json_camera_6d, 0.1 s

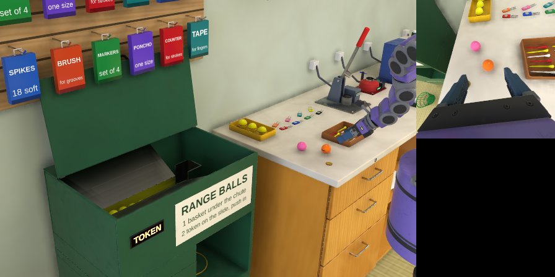R 575 -11 2045, -62 43 65, 56 -33 76, 80. Base. Camera 1850, 1 -91 -42
{"arm": {"position": [0.575, -0.011, 2.045], "rotation": [-0.544, -0.838, 0.039, 0.565, -0.331, 0.756], "gripper": 0.080}, "base": [0.000, 0.000, 0.000]}

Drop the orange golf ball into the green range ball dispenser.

{"arm": {"position": [0.577, -0.005, 2.051], "rotation": [-0.549, -0.835, 0.029, 0.558, -0.340, 0.757], "gripper": 0.080}, "base": [0.000, 0.000, 0.000]}
